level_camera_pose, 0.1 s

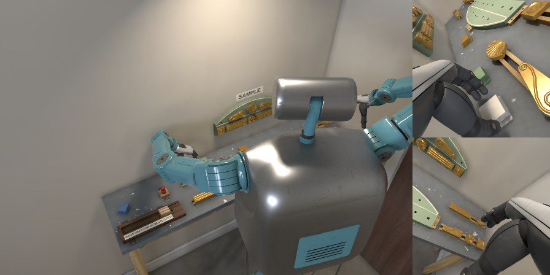R 603 852 1095, 0 100 0, -23 0 97, 96, tips 15 -12 123, 21 106 124, 4 106 125. L -140 1111 1104, 0 100 -1, -88 0 -47, 46, tips 15 -17 124, 24 -77 126, 7 -78 125. Base. Camera 1151, -3 65 76, 100 4 0
R651713524500600500477500597096t500500500i500500500m500500500 L465778526500600499412500453046t500500500i500500500m500500500 B500500500

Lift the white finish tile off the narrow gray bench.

L465780526500600499412500453046
